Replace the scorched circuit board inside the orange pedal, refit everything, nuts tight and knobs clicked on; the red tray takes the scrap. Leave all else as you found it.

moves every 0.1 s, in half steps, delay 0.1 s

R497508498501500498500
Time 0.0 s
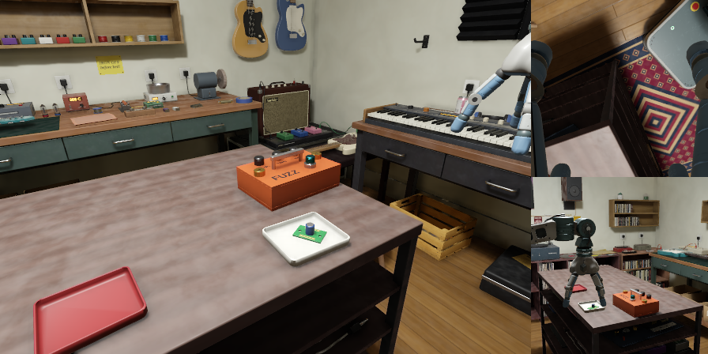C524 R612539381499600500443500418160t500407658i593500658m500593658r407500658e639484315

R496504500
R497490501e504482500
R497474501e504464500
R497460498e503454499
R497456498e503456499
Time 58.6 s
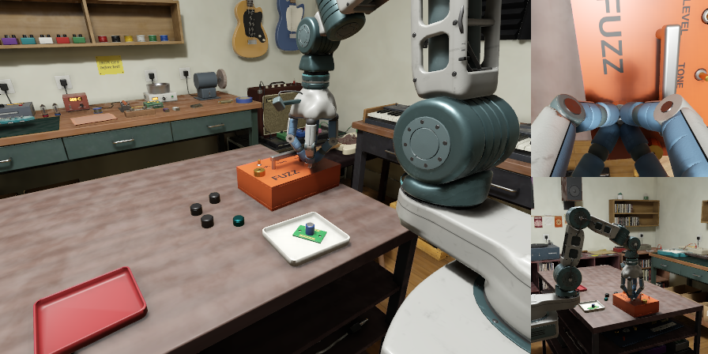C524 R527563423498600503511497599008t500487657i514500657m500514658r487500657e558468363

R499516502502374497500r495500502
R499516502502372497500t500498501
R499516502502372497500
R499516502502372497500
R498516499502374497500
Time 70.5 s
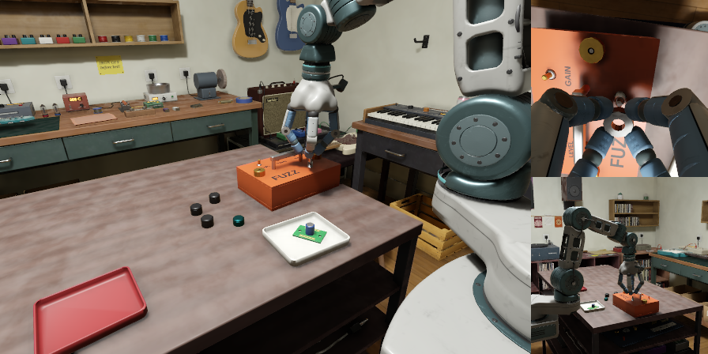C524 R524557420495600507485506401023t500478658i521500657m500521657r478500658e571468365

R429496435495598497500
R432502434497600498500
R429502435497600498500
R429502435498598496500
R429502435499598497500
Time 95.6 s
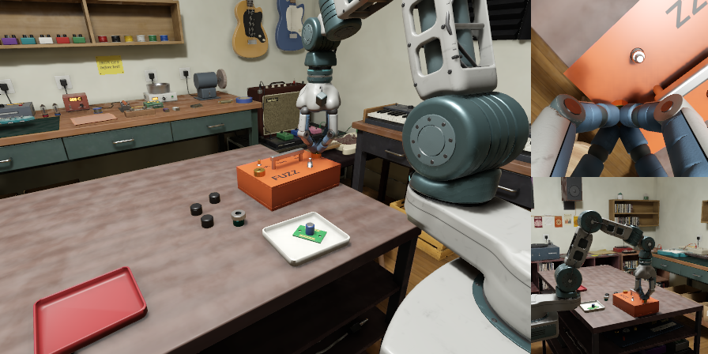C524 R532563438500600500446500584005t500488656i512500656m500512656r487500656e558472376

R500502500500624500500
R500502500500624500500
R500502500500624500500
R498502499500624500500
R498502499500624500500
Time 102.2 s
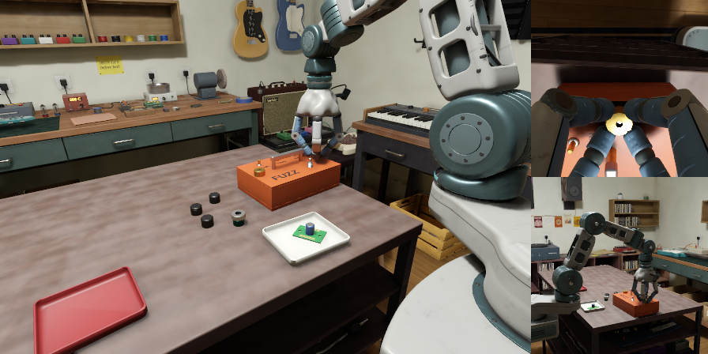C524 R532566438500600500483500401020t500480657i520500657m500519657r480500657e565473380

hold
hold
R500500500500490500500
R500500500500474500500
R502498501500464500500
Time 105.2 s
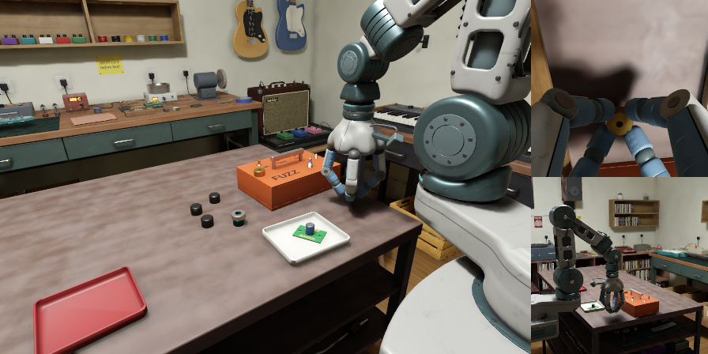C524 R546577399500600500405500532020t500480657i520500657m500520657r480500657e575466350

R501528498500516500500e504500528
hold
R499504502
hold
hold
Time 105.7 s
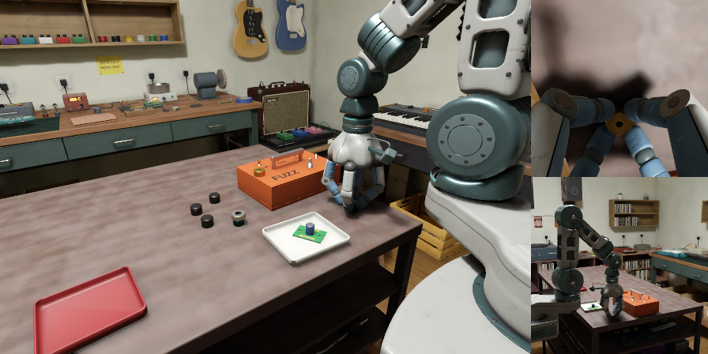C524 R546582399500600500409500541020t500480657i520500657m500520657r480500657e575466357

R500502500
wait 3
Rt500504498i492500496m500493497r507500497
Rt500501500i499500500m500499500r501500500
R499502502t500498500i502500500m500502500r498500500
Rt500496500i504500500m500504500r496500500
Rt500496500i504500500m500504500r496500500
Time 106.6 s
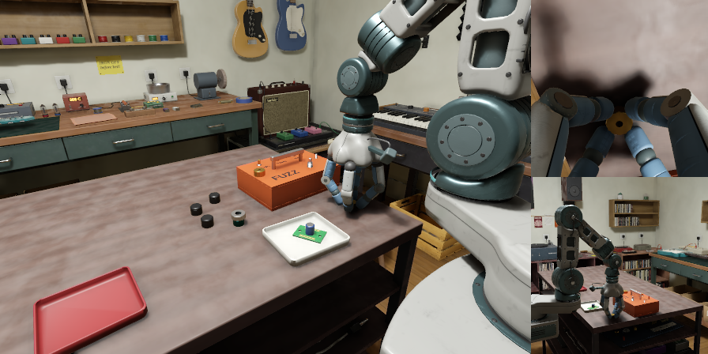C524 R546582399500600500409500541024t500478657i521500658m500521657r478500657e576467357

hold
Rt500499500m500502500r498500500
hold
Ri501500500
Re511500504
R500490500500508500500i502500500
R503464499500526500500e530498476
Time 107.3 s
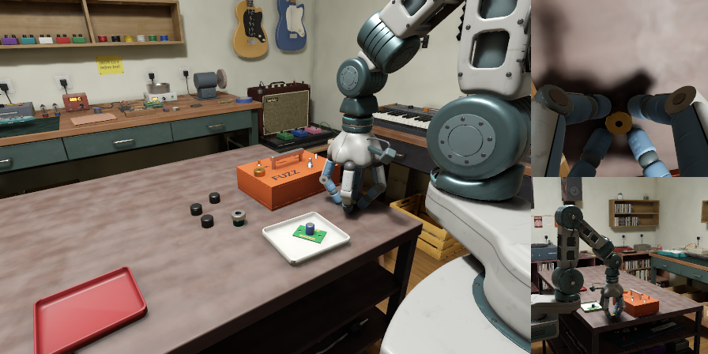C524 R546582399500600500409500541031t500475657i524500657m500525657r475500657e576467358

R497434501500550500500t500499500i502500500m500501500r499500500
R489412503500576500500
R475408506500596500500t500498500m500502500r499500500
R462424510500604500500m500501500r499500500
R451446513498608499500
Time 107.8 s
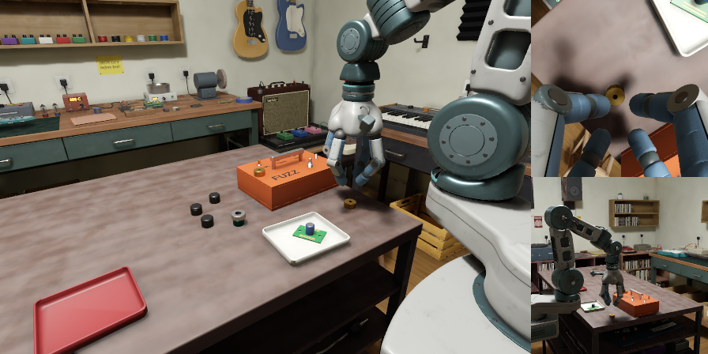C524 R544564400500600500442499581033t500474657i527500658m500526657r474500657e582467347

R441466514498608499500
R433482516500608500500
R427492517500608500500
R424498518500608500500
R423502520500606500500
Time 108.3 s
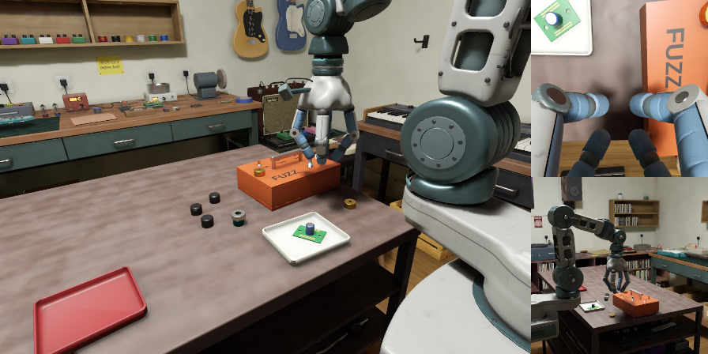C524 R528555404500600500534500594034t500473657i527500658m500526657r473500657e568466349

R424502518502606501500
R424502518502608501500
R424502518502608501500e439508524
R423502520500606500500
R432504518500598500500
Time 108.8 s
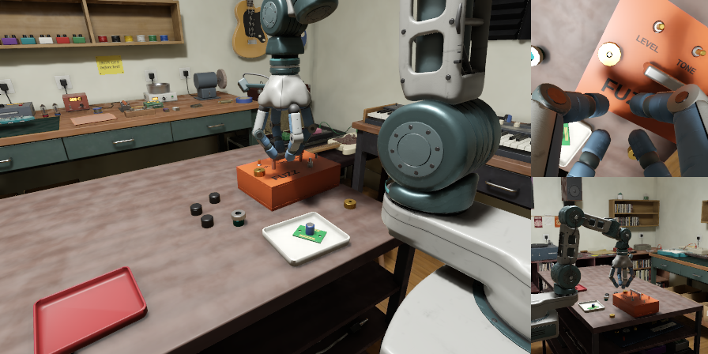C524 R508555408500600500597500525034t500473657i527500658m500526657r473500657e550467355

R443508513502580501500
R461510507502556501500
R481506505502528501500
hold
hold
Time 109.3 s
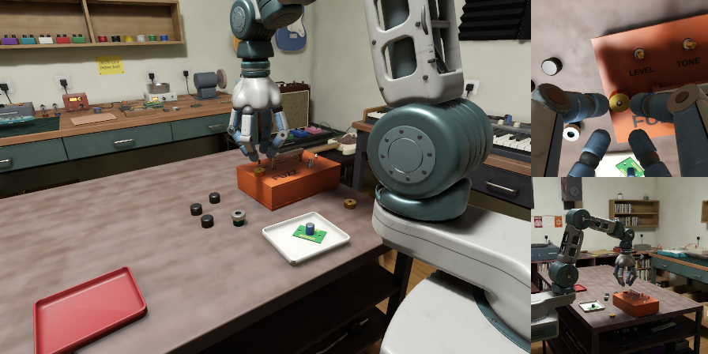C524 R495556412500600500593500464034t500473657i527500658m500526657r473500657e539470359

hold
R500508500500506500500t500502500i496500500m500497500r503500500
R500514500500512500500t500511500i488500500m500488500r512500500
R501520498500518500500i488500500
R503524499500522500500t500509500i494500500m500495500r505500500
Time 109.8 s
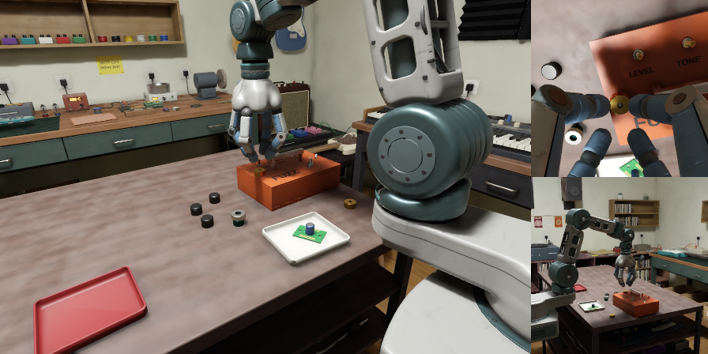C524 R495557412500600500592500461031t500474657i525500658m500525657r475500657e539470359

R502524501500522500500i496500500m500496500r504500500
R500522500500520500500t500502499i495500498m500495498r505500498
R500518500500516500500t500499500i499500500m500499500r501500500
R500512500500512500500t500503499i496500498m500496498r504500498
R500508500500508500500
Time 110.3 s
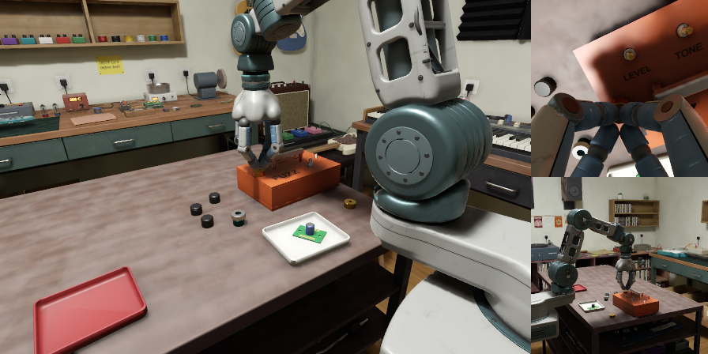C524 R495562412500600500583500444009t500485657i513500657m500514657r486500657e537471359

hold
Rt500499500i499500500m500499500r501500500
Rt500500499i497500499m500498499r502500499
Rt500501500
R500508500t500501500
R500520500
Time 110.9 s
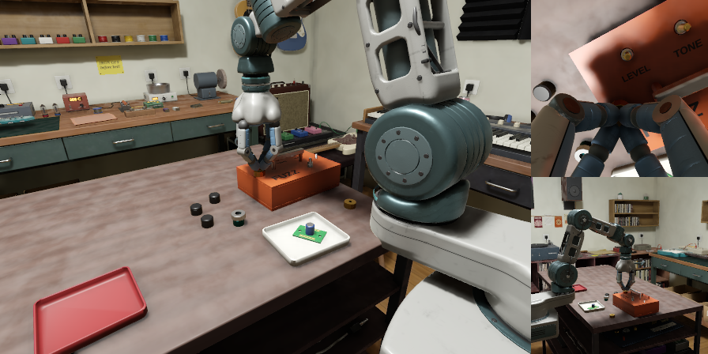C524 R495563412500600500581500441006t500487656i512500656m500512656r488500656e537471359

R500522500500472500500t500499501i503500501m500502501r498500501
R501520498500424500500m500502502r498500502
R500520500498390499500i504500502
R500520500498378499500i504500503m500503503r497500503
R502520501498374499500i503500502
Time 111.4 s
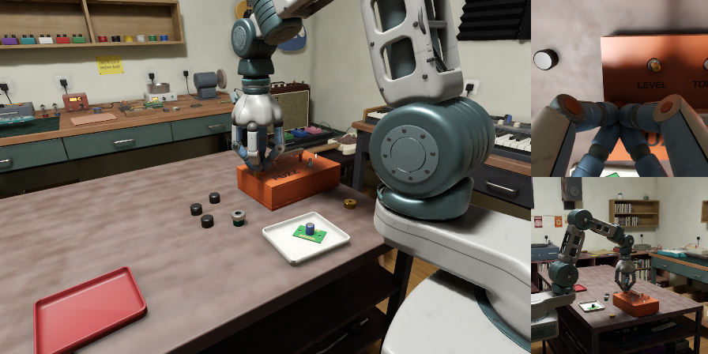C524 R495564412500600500600500493007t500486657i512500656m500512656r488500656e538471361

R502520501500374500500m500504503r496500503
R500520500500374500500r495500503
R500520500498374499500i502500501m500505503
R500520500498374499500r494500503
R500520500498374499500m500506503
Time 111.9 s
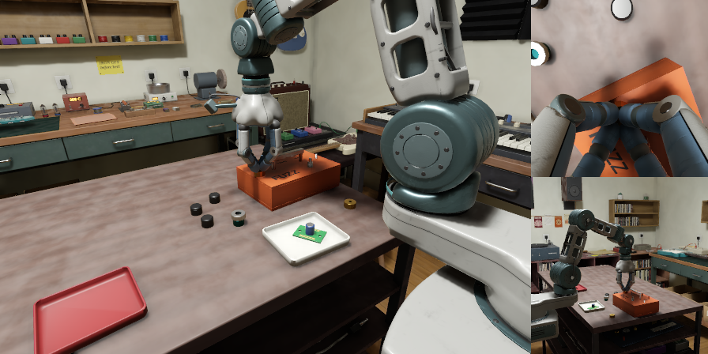C524 R495564412500600501550500587007t500486657i512500656m500512657r488500657e541471364

R500520500498374499500r493500503e516504521
R500520500498374499500
R500520500497374501500i503500501m500507503r492500503
R500520500498374499500m500507504r492500504
R500520500498374499500i504500502m500508504
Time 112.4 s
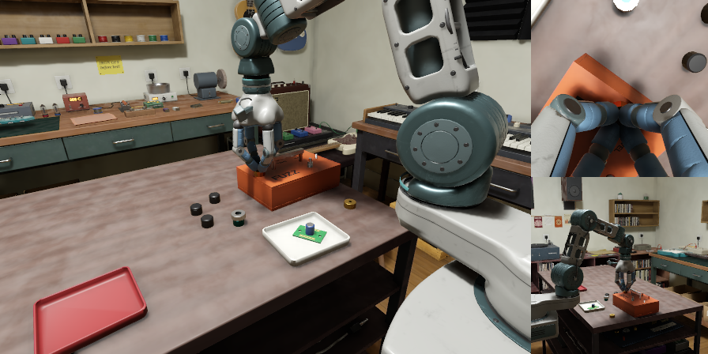C524 R496564412499600501444499583007t500486657i512500656m500512656r488500656e545471367

R500520500498374499500i503500502r491500504
R500520500498374499500i502500501m500509504
R500520500499376497500r490500504
R500520500499376497500i503500502r490500505
R500520500499374497500m500510505r489500505
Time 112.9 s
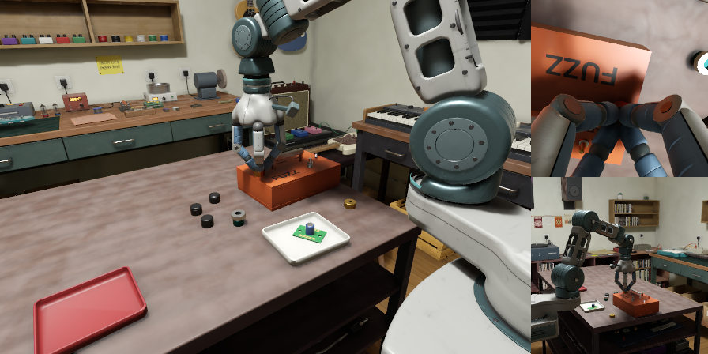C524 R496564412499600501401499486007t500486657i512500656m500512656r488500656e548472369

R500520500498374499500i504500502
R500520500498374499500m500511505
R500520500499374497500i505500502r499500500
R501520498501374498500i505500503m500512505r506500497
R501520498501374498500r507500497
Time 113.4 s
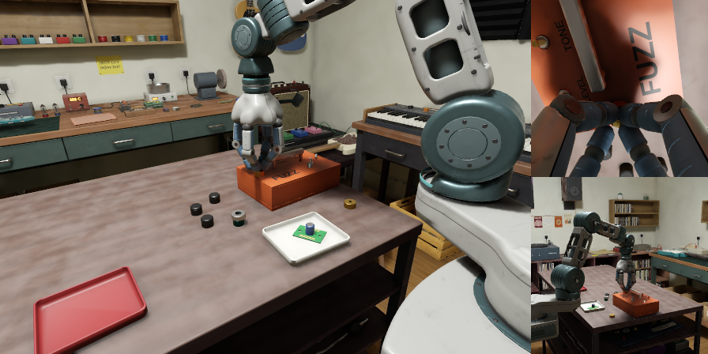C524 R495564412500600500470500405007t500486657i512500656m500512656r480500660e549473371

R501520498500374500500i506500503m500513506
R501520498500402500500
R501520498500448500500m500514506
Ri507500504
hold
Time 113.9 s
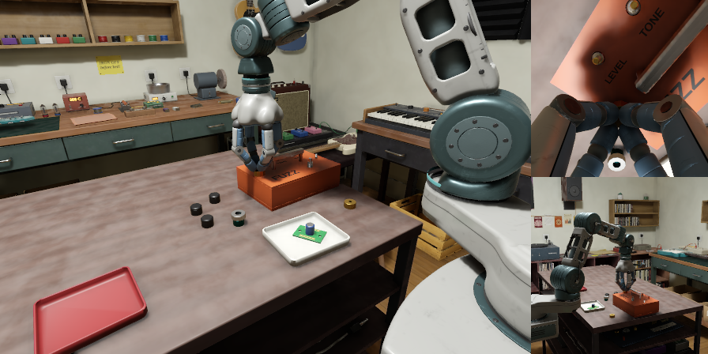C524 R495564412499600500546501411007t500486657i512500656m500512656r485500658e550474372

Rm500515506
R502518501498504499500i508500504
R502510501498526499500m500516506
R501500498498556499500i509500504
R502498497500588500500i506500503m500515506
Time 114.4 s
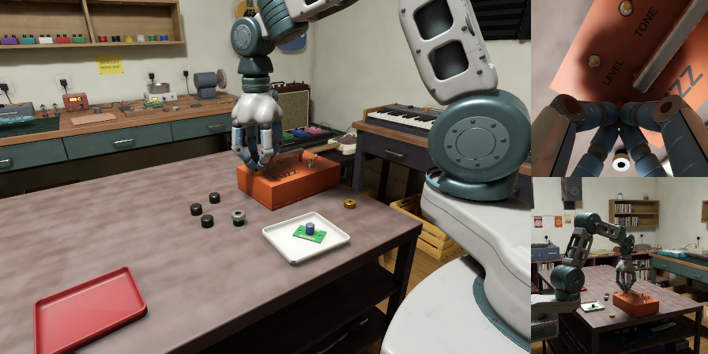C524 R495563412500600500535500406010t500486657i516500659m500515658r485500658e550474372

R499498497500610500500i498500499m500502501
R502500501500622500500i495500497m500491496
R499504502500624500500m500489495
R500504500501624498500
R500502500501624498500m500496498
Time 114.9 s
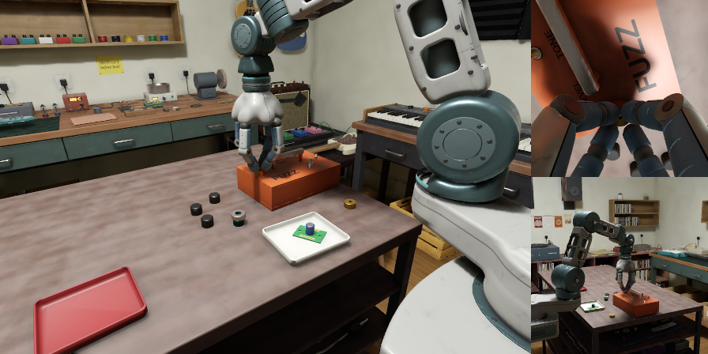C524 R495563412500600500439500421012t500486657i515500658m500517658r485500658e549473370

R500502500500624500500i499500500e497498498
R500502500500624500500
R502502501500624500500m500499500
R500502500500624500500
R498502499500624500500
